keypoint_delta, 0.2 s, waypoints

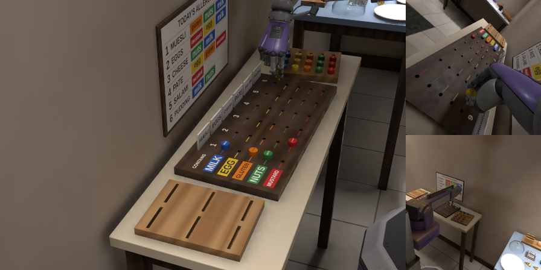R 201 667 1379, 5 99 12, -35 13 -93, 13, tips 15 33 121, 24 61 122, 6 63 123, -8 29 64, -17 31 57. Base. Camera 742, -1 54 84, 100 2 0

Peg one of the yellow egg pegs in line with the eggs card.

R477500441497501492506499517t500512496i499494498m500492497r500500499l501500501
